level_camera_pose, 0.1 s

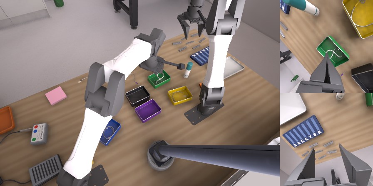R 286 511 723, 1 100 0, -95 0 -30, 75. L 112 583 529, 18 91 37, -42 41 -81, 0. Camera 646, 1 82 57, 100 -1 0
R571628431501600500405500470075 L528646382518591537458541419000

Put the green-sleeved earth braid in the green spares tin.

R571628431501600500405500470074 L530652383518592536458540419000
